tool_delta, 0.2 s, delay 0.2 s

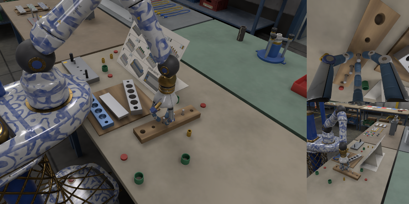R 67 656 673, 1 100 0, -48 0 88, 27, tips 0 -21 147, 18 10 147, -18 11 147. Base. Camera 707, 2 64 76, 100 -3 0

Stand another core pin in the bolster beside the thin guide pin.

R500500500500500500490t500505500i495497500m504497500 B500500500
